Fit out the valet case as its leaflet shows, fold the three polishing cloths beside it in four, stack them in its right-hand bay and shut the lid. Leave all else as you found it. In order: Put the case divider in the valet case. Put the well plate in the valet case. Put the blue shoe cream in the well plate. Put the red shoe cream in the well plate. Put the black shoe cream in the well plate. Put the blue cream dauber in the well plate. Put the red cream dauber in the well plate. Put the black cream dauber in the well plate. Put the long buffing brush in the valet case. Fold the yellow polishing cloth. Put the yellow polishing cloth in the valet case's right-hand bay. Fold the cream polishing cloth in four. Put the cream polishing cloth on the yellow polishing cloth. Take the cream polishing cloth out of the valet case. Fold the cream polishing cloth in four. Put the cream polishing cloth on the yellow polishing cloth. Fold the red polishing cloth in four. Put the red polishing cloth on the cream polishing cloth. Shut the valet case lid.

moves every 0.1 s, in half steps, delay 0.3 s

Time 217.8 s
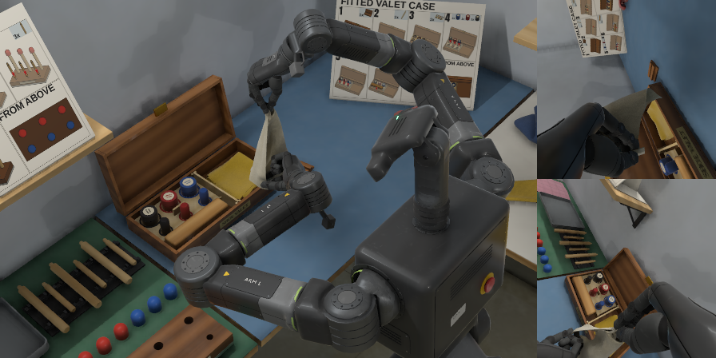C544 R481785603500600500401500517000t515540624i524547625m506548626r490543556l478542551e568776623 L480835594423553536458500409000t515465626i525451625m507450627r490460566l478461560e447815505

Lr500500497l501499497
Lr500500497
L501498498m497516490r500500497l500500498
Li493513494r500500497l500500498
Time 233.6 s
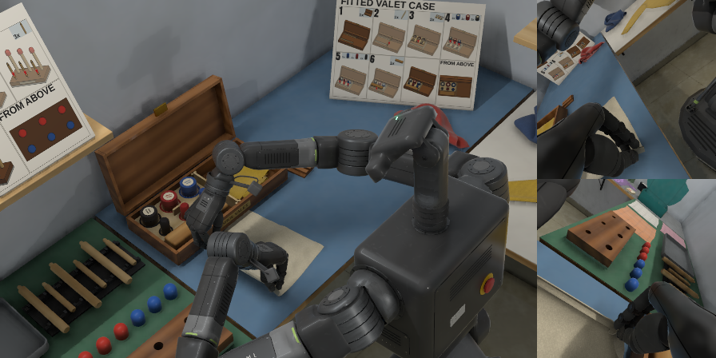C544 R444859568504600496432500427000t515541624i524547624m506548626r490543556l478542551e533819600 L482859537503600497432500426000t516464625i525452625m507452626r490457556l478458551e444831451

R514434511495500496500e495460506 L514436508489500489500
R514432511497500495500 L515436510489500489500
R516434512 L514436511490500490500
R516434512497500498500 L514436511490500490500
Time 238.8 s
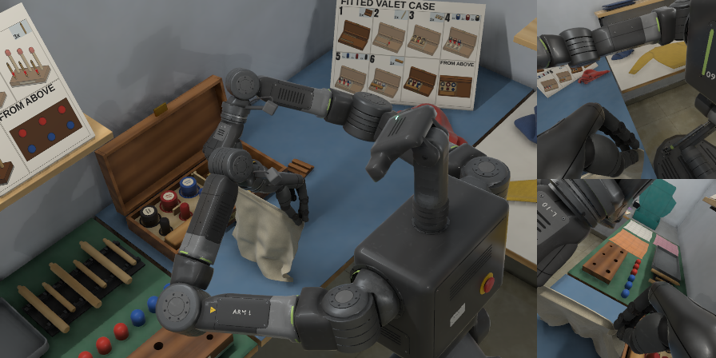C544 R461822583515598486432500427000t515541624i524547625m506549626r490543556l478542551e540802610 L499821552530591472432500427000t516464625i525452625m507452626r490457556l478458551e441818488

R529532528 L530534526
R529532528e531518519 L529536525
R529532528e529516518 L529534525
R528532529e529518515 L529536525
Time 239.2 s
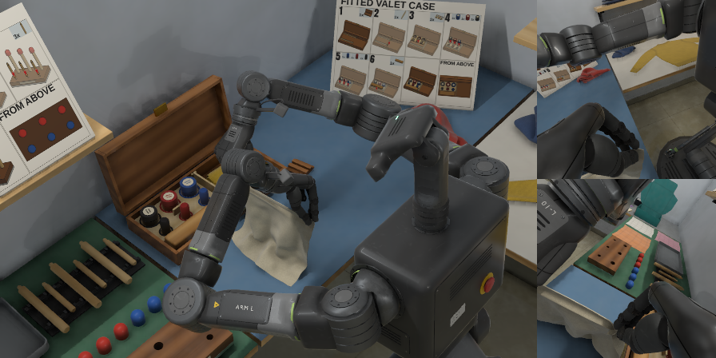C544 R466829589515598486432500427000t515541624i524547625m506549626r490543556l478542551e546807615 L504828558529591472432500427000t516464625i525452625m507452626r490457556l478458551e443821493

R526532528 L530536526502500501500
R527534527 L529534525
R527534527 L529534525
R528532529 L527534527
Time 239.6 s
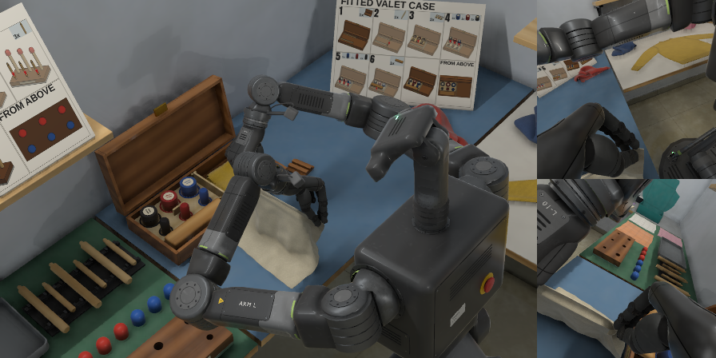C544 R472836594515598486432500427000t515541624i524547625m506549626r490543556l478542551e552811619 L509836563529591472432500427000t516464625i525452625m507452626r490457556l478458551e446825497

R526530528 L529536525502500501500
R527532527 L529536525
R527532527 L529534525
R527532527 L529534525
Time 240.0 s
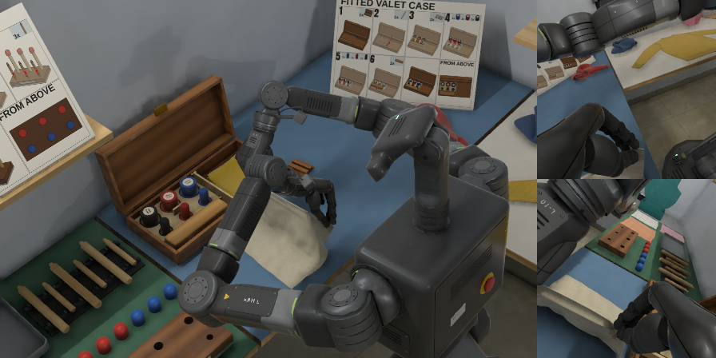C544 R477844600515598486432500427000t515541624i524547625m506549626r490543556l478542551e558816621 L515843569529592473432499427000t516464625i525452625m507452626r490457556l478458551e450828502

R527530527 L527536524
R527532527 L527536524
R525532527 L527534524502500501500e520510520
R525534527 L529534525e520508520
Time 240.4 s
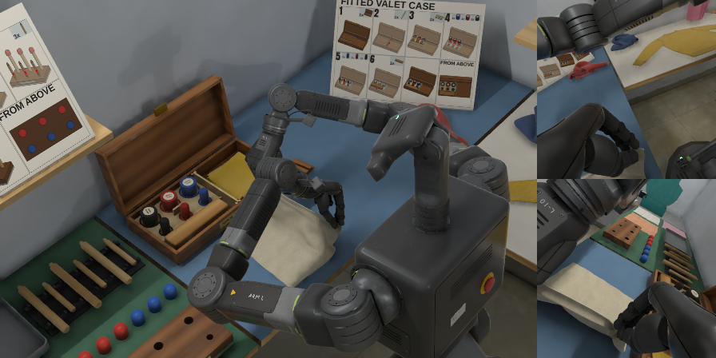C544 R482851606515598486432500427000t515541624i524547625m506549626r490543556l478542551e564820622 L520851575528592473432499427000t516464625i525452625m507452626r490457556l478458551e454832507

R527532527 L529534525
R527532527 L527534524503500500500
R527530527 L527536524
R525530527502500501500e522504504 L529534525
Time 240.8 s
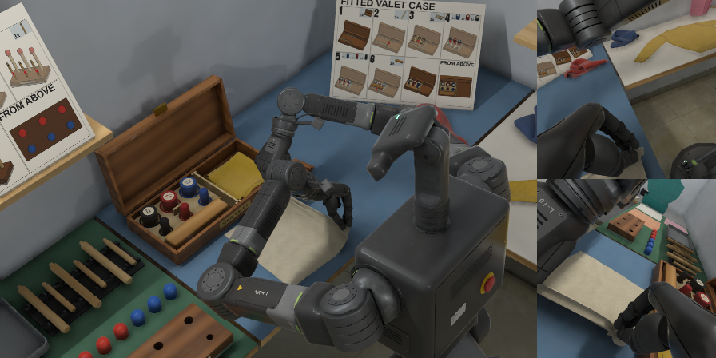C544 R488859612515598486432500427000t515541624i524547625m506549626r490543556l478542551e569823623 L525858580528592473432499427000t516464625i525452625m507452626r490457556l478458551e458834511

R524526524503500502500 L527530524
R523522523505500504500 L524524521502500501500
R519516518 L520518516
R513510513 L514514511
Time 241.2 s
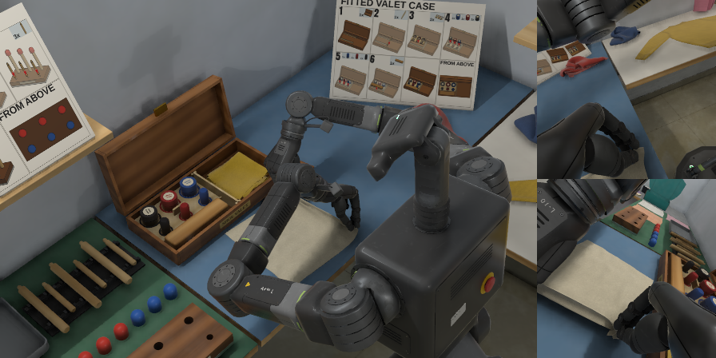C544 R493866617515598486432500427000t515541624i524547625m506549626r490543556l478542551e574825624 L531865586528592474432500427000t516464625i525452625m507452626r490457556l478458551e463837515

R508502506502500501500 L509508505
R503498502
hold
hold
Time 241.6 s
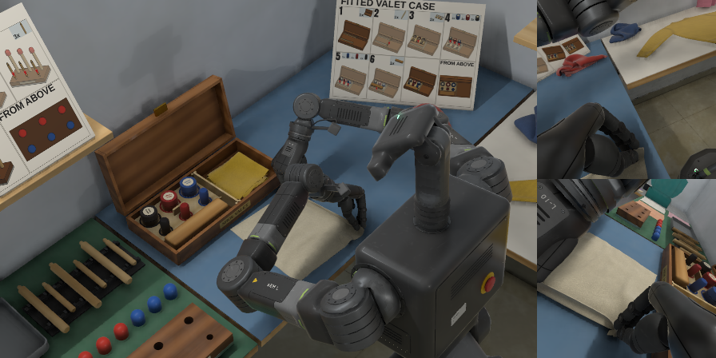C544 R497870621514598488432500427000t515541624i524547625m506549626r490543556l478542551e577827625 L535870590527593474432500427000t516464625i525452625m507452626r490457556l478458551e467838519

hold
hold
hold
hold
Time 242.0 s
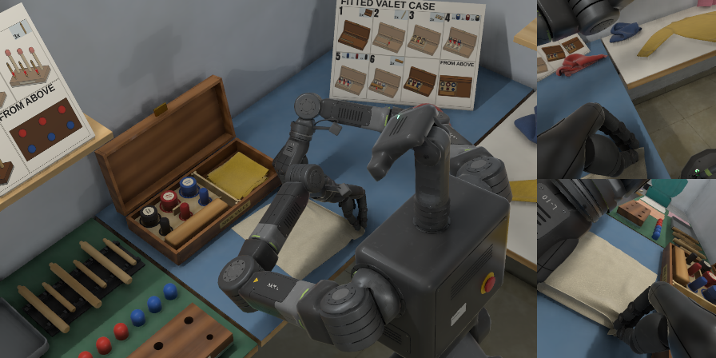C544 R497871622513598488432500427000t515541624i524547625m506549626r490543556l478542551e578827625 L535870591527593474432500427000t516464625i525452625m507452626r490457556l478458551e468839519

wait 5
Rt504528487m498485491 Lt503469486i494514494m497514492
Rt502518492i497495497m499493494r500499502l500500501 Lt501479491i496506497m498506495r500501502l500500501
Rt501500498i499509501m500507498r500498506l500499503 Lt500496497i499493500m499491499r500502507l501501503
Rt500489500i500515502m500516499r500499506l501498507 Lt500507499i501485500m500483500r500502506l501502505
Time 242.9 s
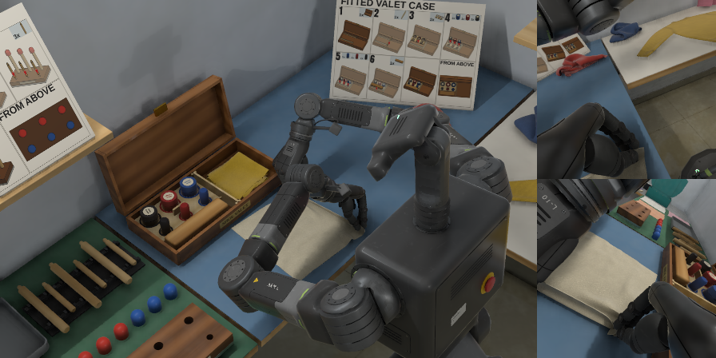C544 R497871622513598488432500427000t515541624i524547625m506549626r490543556l478542551e578827625 L535870591527593474432500427000t516464625i525451625m507452626r490457556l478458551e468839519

Rt500486501i500515501m500515500r500499504 Lt500510500i500485501m501483501l500501504
Rt500487501i499512499m500511500r500500502 Li500488500m500489500r500500502
Rt500495500i499505499m500503500r500500502l500500502 Lt500504500i500496500m500496500r500500502l500500502
Ri500502500r500500502 Lm499500500r500500502
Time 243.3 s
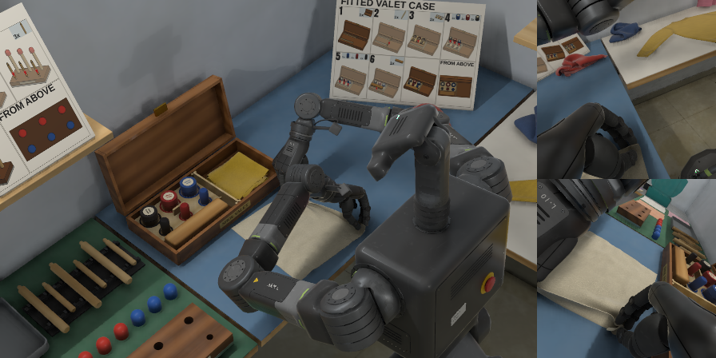C544 R497871622513598488432500427008t515536624i524558626m506560625r490542562l479540556e578827625 L535870591528593474432500427010t515466624i524441625m506440625r490459562l479460555e468839519

Rt500501500r500500502 Lm500501500r500500502l500500502
Lr500500502
Rr500499501 Ll501500501
Rr500499501
Ll501501501
hold
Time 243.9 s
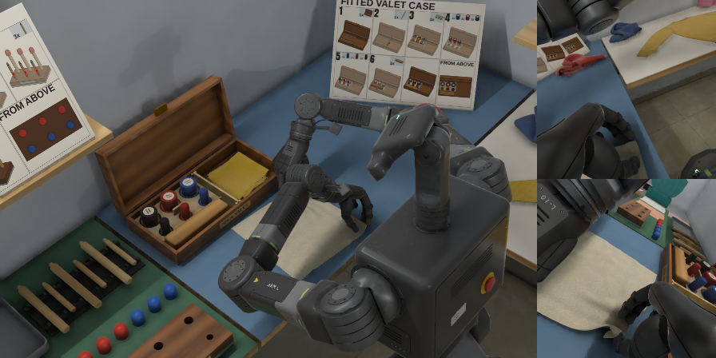C544 R497870622513598488432500427023t515528624i524566626m506566625r490541565l479540559e578827625 L535870591528593474432500427023t515472624i524434626m506434625r490460566l478460559e468839519

hold
R503496500 L504496501
R506496505 L508494506
R510496510 L514492514e509486517
R513494516 L519490518e508478522
R515492517 L521486519e507470526
R518488516 L521482519e506464528
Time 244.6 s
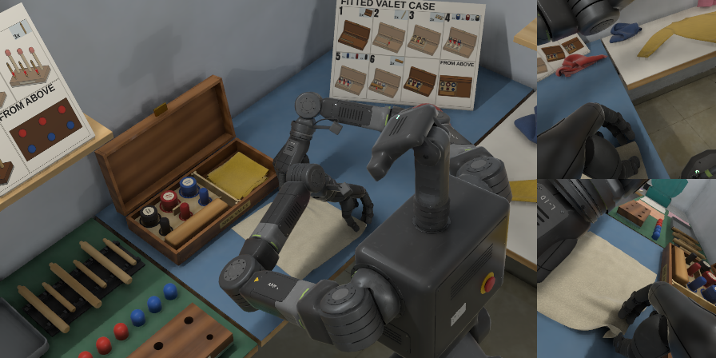C544 R498870623513598488432500427022t515528624i524566626m506566625r490540566l479540559e578826625 L536870591528593474432500427023t515472624i524434626m506434625r490460566l479461560e468838520

R518486516 L519478518502498501500e503458525
R516482515 L514478514503498502500e501456521
R513480510 L508476506506500505500e494458513
R509478507500500500500 L500476500508500509500e489462507
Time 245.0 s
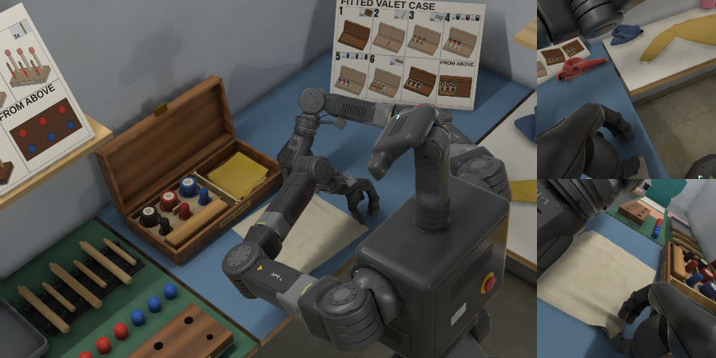C544 R501869627513598488432500427022t515528624i524566626m506566625r490540566l479540559e580826626 L540868596527593474432500427023t515472624i524434626m506435625r490460566l479461560e470832525

R502474501 L497476495510500510500e486464502
R497470498 L496476492510500510500e486462502
R495470493 L498476493510500510500e486462502
R498476493 L498480493508500509500e490466503
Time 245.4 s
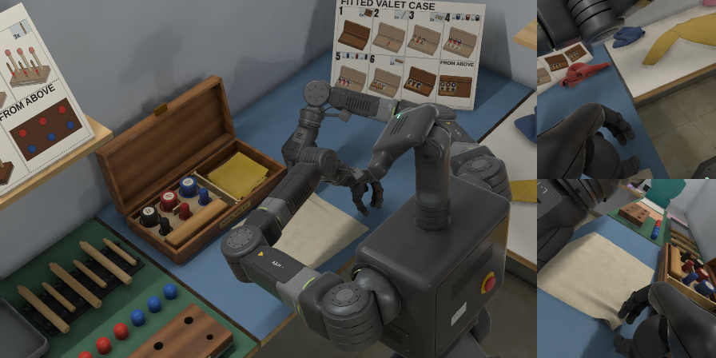C544 R504866629513598488432500427022t515528624i524566626m506566625r490540566l479540559e582824626 L542863598524594478432500427023t515472624i524434626m506435625r490460566l479461560e469824528

R498480493 L498482496506500505500e494476501
R498484496 L498488496505500504500
R498490496 L500494497
hold
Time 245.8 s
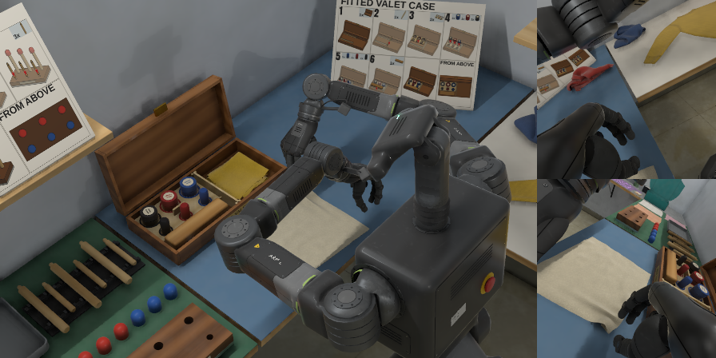C544 R503861629513598488432500427022t515528624i524566626m506566625r490540566l479540559e581822627 L541859597517597484432500427023t515472624i524434626m506435625r490460566l479461560e466816528

hold
hold
R495496493t500494500i500505500m500506500 L492496491t500506500i500494500m500494500
R488494486t500489500i500511500m500511500 L485494483t500512500i500488500m500488500
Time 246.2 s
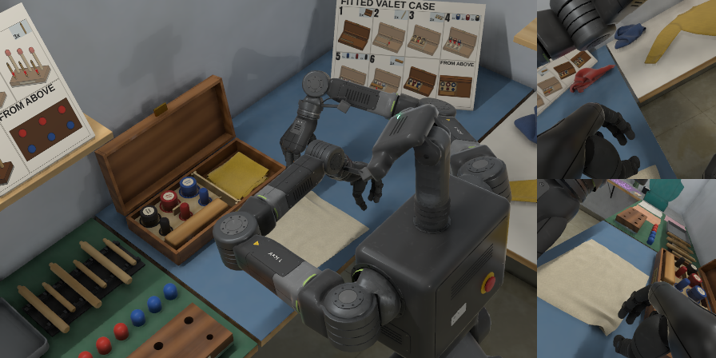C544 R503859629513598488432500427022t515528624i524566626m506566625r490540566l479540559e581821627 L541858597515598486432500427023t515472624i524434626m506435625r490460566l479461560e465814528

R480492480t500485500i500515500m500515500 L476492476t500515500i500485500m500485500
R476490476 L471490472
R471488472 L465490467
R468488470 L460490463
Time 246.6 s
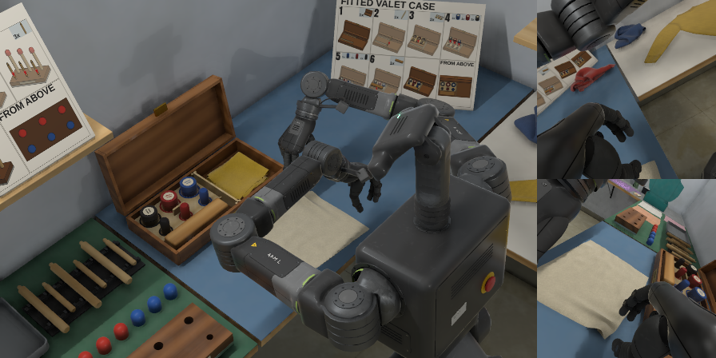C544 R501858627513598488432500427038t515521624i524574626m506574625r490540566l479540559e580821627 L539858596515598486432500427039t515480624i524426626m506426625r490460566l479461560e464814527

R468490470502500501500 L458492462502500501500
R468494470503502502500t500499500 L462494465503502502500e468494462
R471498469503502505500 L463498466503502505500e472492465
R472502471507502508500 L463504469505504507500e473496463
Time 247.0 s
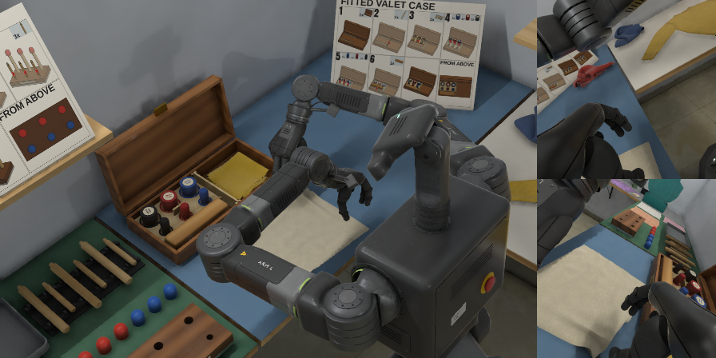C544 R495856622513598488432500427054t515513624i524582626m506582625r490540566l479540559e575821626 L531856589515598486432500426055t515488624i524418626m506418625r490460566l479461560e457814520

R474508472508504509500 L463510469511504509500
R474512472509506512500 L465514470513504510500
R477516474509506512500 L468516472511506511500
R480514477509504512500 L473516476511506511500
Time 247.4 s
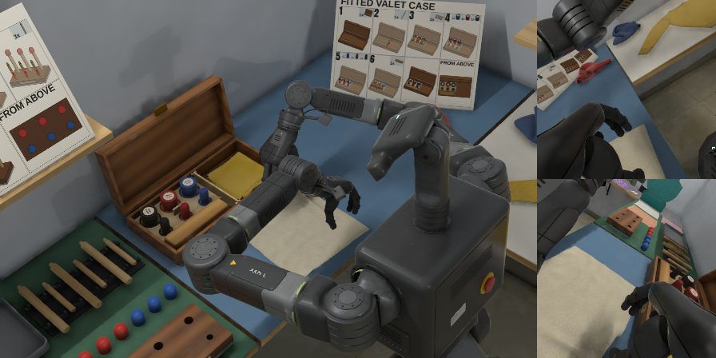C544 R488857617509599492431500428055t515512624i524582626m506582625r490540566l479540559e572822625 L523857583511599490431501428055t515488624i524418626m506418625r490460566l479461560e451813512

R484510482507504508500e503504500 L479512481511504509500
R488508486505502507500 L484506485508502506500
L492502491
L498500496
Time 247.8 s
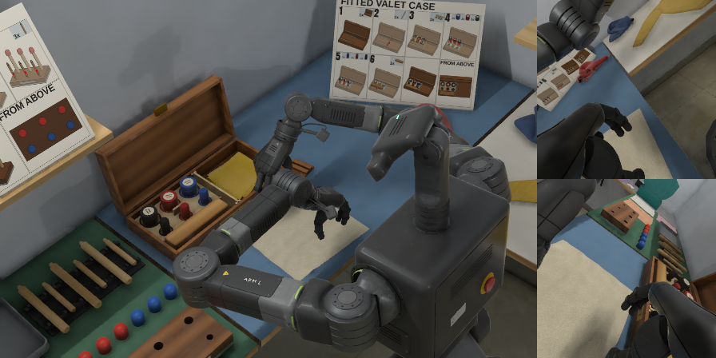C544 R483860612501600497428499430055t515512624i524582626m506582625r490540566l479540559e573825624 L516860578503600499428501430055t515488624i524418626m506418625r490460566l479461560e447814504

R501498498
hold
hold
R502502497 L500502497
R501506496500502500500 L500506497
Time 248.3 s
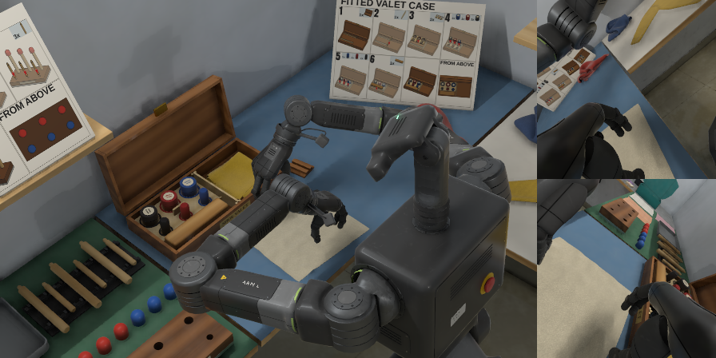C544 R482861611499600499428498431055t515512624i524582626m506582625r490540566l479540559e573825624 L514861577501600501428502431055t515488624i524418626m506418625r490460566l479461560e445814501

R502512494 L498514496
R503518492 L499518494
R503522492 L499522494500502500500
R505524491 L499524494
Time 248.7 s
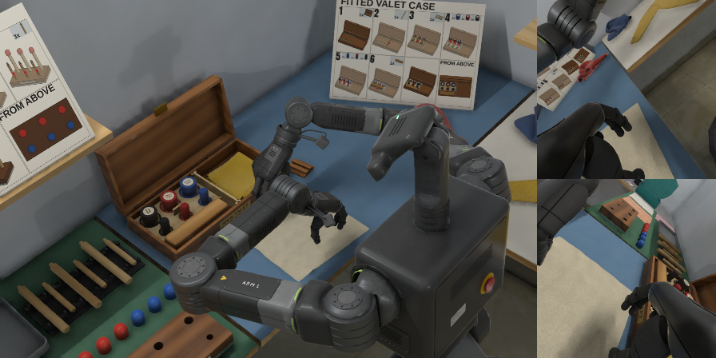C544 R482862610499600498427498431055t515512624i524582626m506582625r490540566l479540559e574825624 L514862577501600501428502431055t515488624i524418626m506418625r490460566l479461560e445815501

R503524492 L499524494
R502522494 L499524494
R501522496 L500522497
R501522496 L501522498
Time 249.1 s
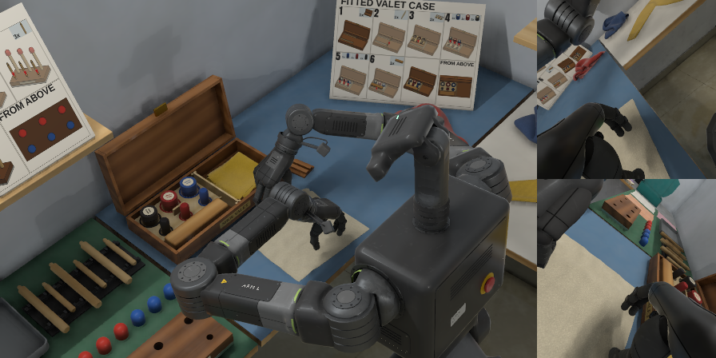C544 R483868609499600498427498431055t515512624i524582626m506582625r490540566l479540559e575828624 L514867576501600501427502431055t515488624i524418626m506418625r490460566l479461560e445817500

R500516497 L501516498
R501510498 L501510498
hold
L500500497
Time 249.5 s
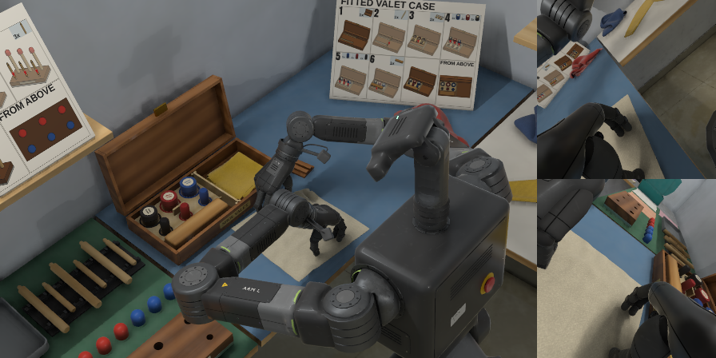C544 R483872609499600498427498431055t515512624i524582626m506582625r490540566l479540559e575830623 L514872576501600501427502431055t515488624i524418626m506418625r490460566l479461560e446820499

hold
Rt501500500
L501500498t500500501
Rt501505500i500495500m500495500 Lt500494501i500505500m500505500
hold
Ri500495500m500495500 Lt500495500i500505500m500505500
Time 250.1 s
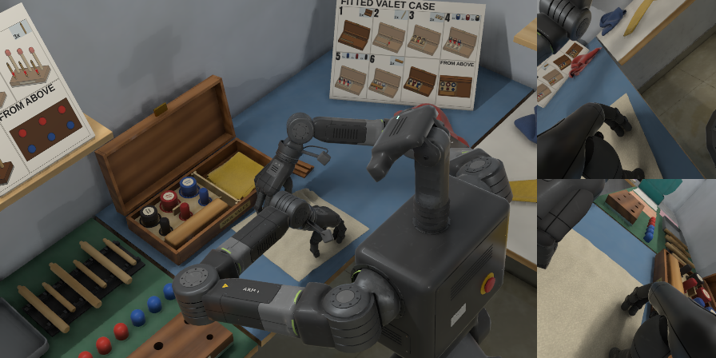C544 R483873609499600499427498431055t514512624i524582626m506582625r490540566l479540559e575831623 L514873576501600501427502431055t515488624i524418626m506418625r490460566l479461560e446821499

Rt500504500i500494500m500495500 Lt500495500i500506500m500505500
Rt500504500i500494500m500495500 Lm500505500
Rt500504500i500494500m500495500 Lt500495500i500506500m500505500
Rt500504500i500494500m500495500 Lt500495500i500506500m500505500
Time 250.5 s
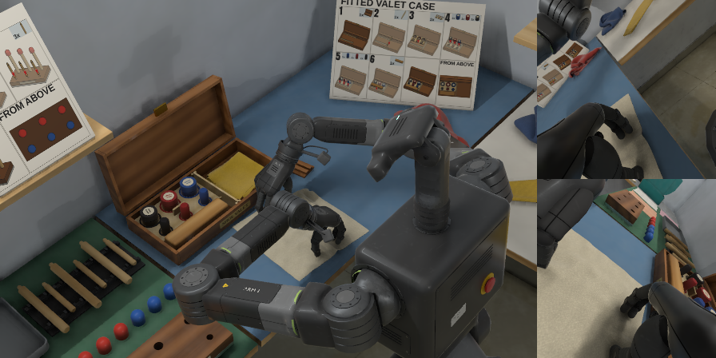C544 R483873609499600499427498431046t515515624i524576626m506576625r490540566l479540559e575831623 L514873576501600501427501431046t515485625i524423626m506424625r490460566l479461560e446821500

Rt500504500i500494500m500495500 Lt500494499i500506499m500505500
Rt500504500i500494500m500495500 Lt501494499i500506499m500505500
Rt500505500i500494500m500495500 Lt501494500i500505500m500505500
Rt500505500i500494500m500495500 Lm500505500
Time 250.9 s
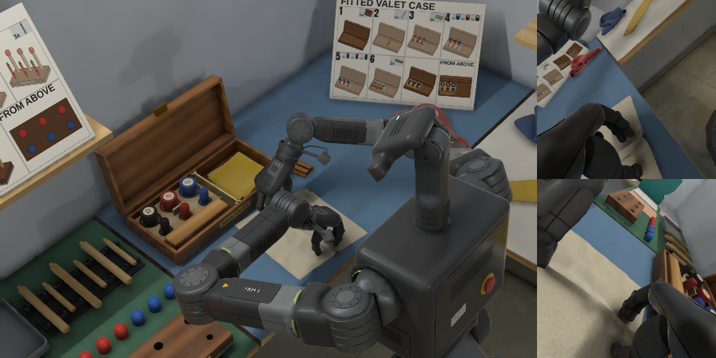C544 R483873609499600499427498431036t515519624i524569626m506570625r490540566l479540559e575831623 L514873576501600501427501431035t514481625i524431626m506430625r490460566l479461560e446821500

Rt500505500i500493500m500495500 Lt500496500i500504500m500505500
Rt500505500i500493500m500495500 Lt500494500i500505500m500505500
Rt500505500i500493499m500495500 Lt500494500i500505500m500505500
Rt500505500i500493499m500495500 Lt500494500i500505500m500505500
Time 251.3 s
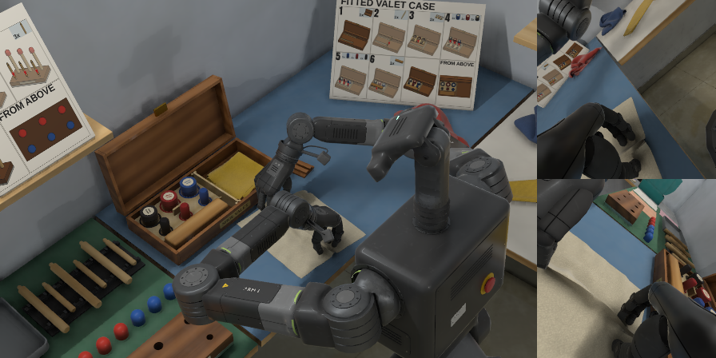C544 R483873609499600499427498431024t515523624i524561626m506563625r490540566l479540559e575831623 L514873576501600501427501431024t515476625i524437625m506437625r490460566l479461560e446821500

Rt500505500i500494500m500495500 Lt500494500i500505500m500505500
Rt500506500i499495500m500495500 Lt500494500i500505500m500505500
Rt500506500i499494499m500495500 Lt500494500i500505500m500505500
Rt500506500m500494500 Lt500494500i500506500m500505500
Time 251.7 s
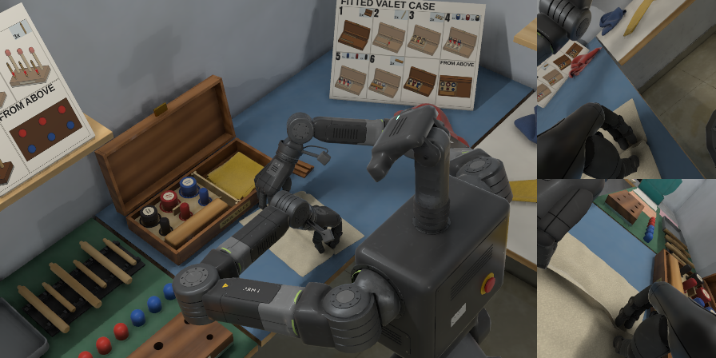C544 R483873609499600499427498431012t515528624i524553625m506557625r490540566l479540559e575831623 L514873576501600501427501431012t515470625i524443625m506443625r490460566l479461560e446821500

Rt500506500m500494500 Lt501493500i500506500m500505500
Rt500507500m500494500 Lt501493500i499506499m500505500
Rt500508499m500496499 Lt501492499m500505499
Rt501514495i498495498m499494496r500500499 Lt502485495i498506498m499507496r500500499l500500499
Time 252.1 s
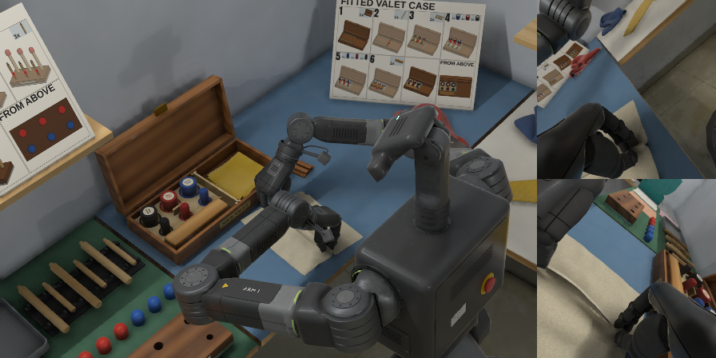C544 R483873609499600499427498431001t515533625i524548625m506551626r490540566l479540559e575831623 L514873576501600501427502431001t514464625i525448626m506449626r490460566l479461560e446821500

Rt502525490i496489495m498488493r500500497l500500498 Lt503473489i496511495m498512493r500500497l500500497
R501500498t504533485i495485493m497484490 L500502497t504465484i494515493m498516490l501500497
R501494498t504532486r500500497l501500497 L501496498r500500497e499490502
R501486498m497485491r500500497 L501488498r500500497l501499498
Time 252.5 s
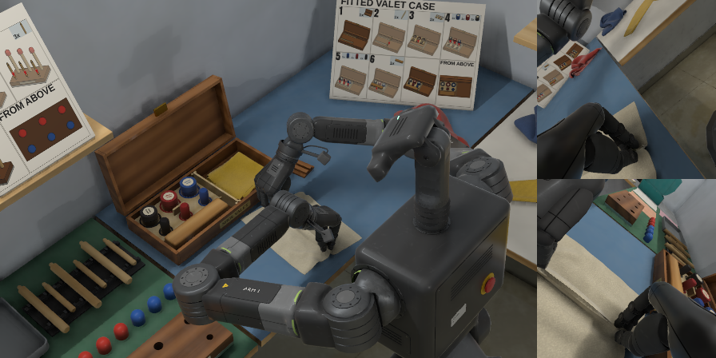C544 R483873609499600499427498431000t515535625i524548625m507549626r490540565l479540559e575831623 L514873576501600501427502431000t514463626i524451625m506450626r490460566l479461559e446821500

R500476497i496485493l501501498 L504476498500498500500i493512494l501500498
R501468496500498500500r500500497l500500498 L504468498r500500497l500500498
R501462496l500500498 L504462498502498501500i493513494l500500498
R502460497501498498500i495487494r500501497l500500498 L504460498500498500500i496516493r500499497l500500498
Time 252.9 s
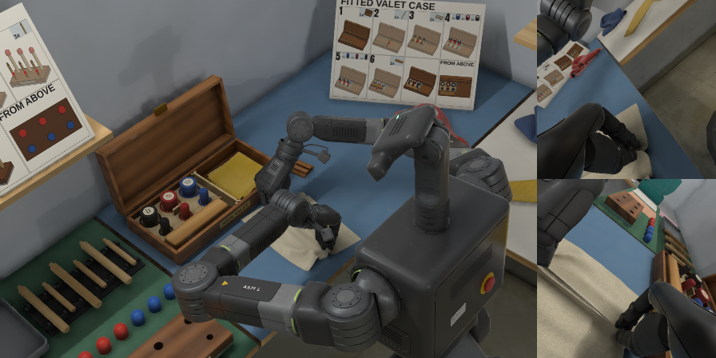C544 R483872609499600498427498431000t514536625i522548625m507548626r490540561l479540556e575830623 L514872576501600501427501431000t515461625i526453625m506450626r490460562l479460556e446820500

R501460496501498498500l500501498 L504460498500498500500l500499498
R500460497500496500500l500501498 L504460501499496502500i493513494r500499498
R501460496500496500500r499501498 L506460499r500499498l500499499
R502460497l500501499e495476506 L506462499500498500500i495515493l500499499
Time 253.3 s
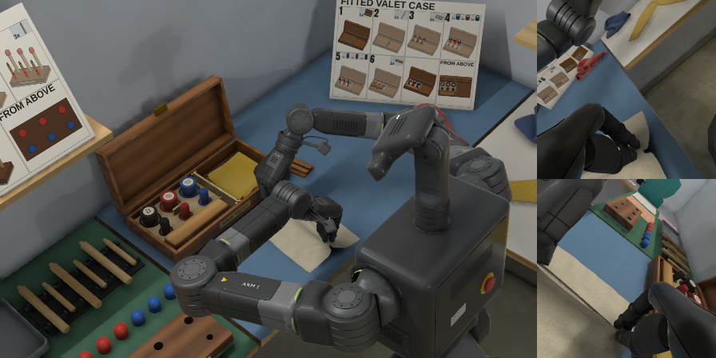C544 R483864608500600499428499430000t515536625i524547625m507548626r490541558l479540553e575828624 L514864576501600501428501430000t515461625i526452625m506450626r490459559l479460553e445816500

R501458496501498498500r500501499l500501499 L503462500500498500500r500499499
R501460496r500502499 L503460500r499499499l500499499
R501460496500496500500 L504460498500498500500
R501460496 L504462498500496500500r500499499
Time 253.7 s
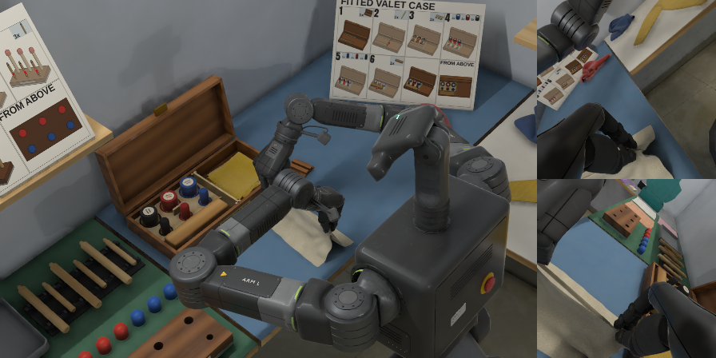C544 R483856608500600499430499429000t515536625i524547625m507548626r490542556l478542551e574824625 L515856577500600501430501429000t514461625i523450626m506450626r490458557l478459551e445812502

R501464496 L504464498i494515493
R501470496501498498500 L504468498499498502500
R500474497 L503474500
R500482497 L503482500
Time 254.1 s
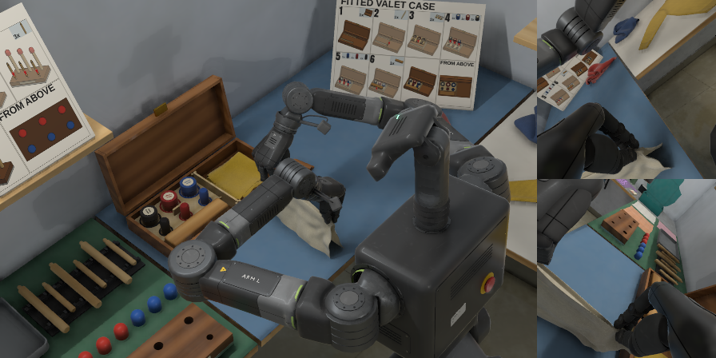C544 R483848608500600499431499428000t515536625i524547625m507548626r490543556l478542551e572820625 L516848577500600500431501427000t514461625i525451625m506450626r490457556l478458551e445807503

R501490498 L501492498i493513494
L500496497
hold
hold
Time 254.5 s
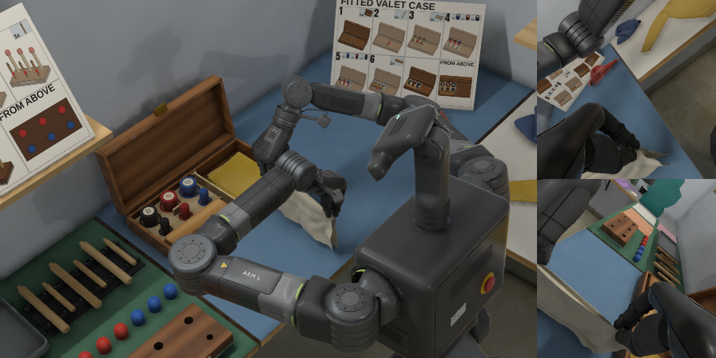C544 R483844608501600500432500427000t515536625i524547625m507548626r490543556l478542551e571817626 L516844577500600500432500427000t514461625i526452625m506450626r490457556l478458551e446804504

hold
hold
hold
hold
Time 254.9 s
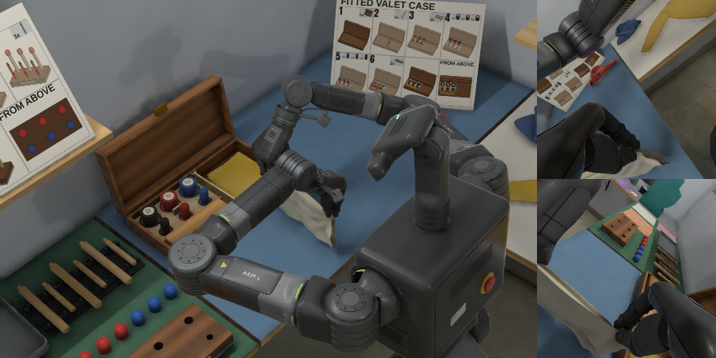C544 R483844608500600500432500427000t515536625i524547625m507548626r490543556l478542551e571817626 L516844577500600500432500427000t514461625i526453625m506450626r490457556l478458551e446804504

hold
hold
hold
hold
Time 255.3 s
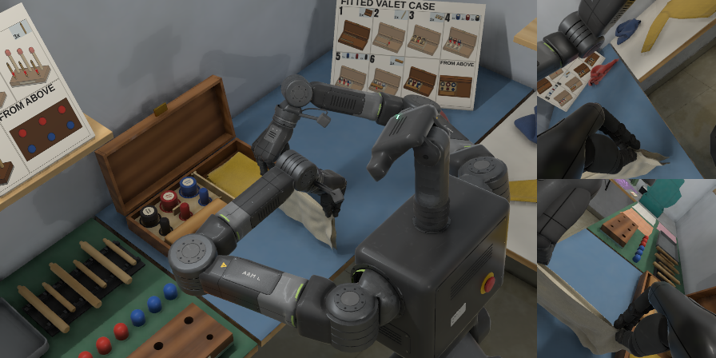C544 R483844608500600500432500427000t515536625i524547625m507548626r490543556l478542551e571817626 L516844577500600500432500427000t514461625i526453625m506450626r490457556l478458551e446804504

hold
hold
hold
hold
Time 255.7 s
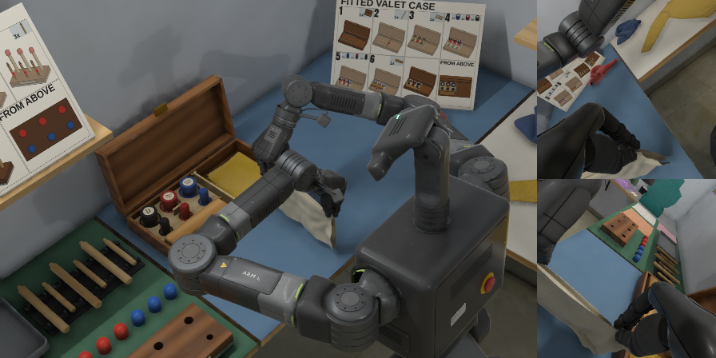C544 R483844608500600500432500427000t515536625i524547625m507548626r490543556l478542551e571817626 L516844577500600500432500427000t514461625i526453625m506450626r490457556l478458551e445804504

hold
hold
hold
hold
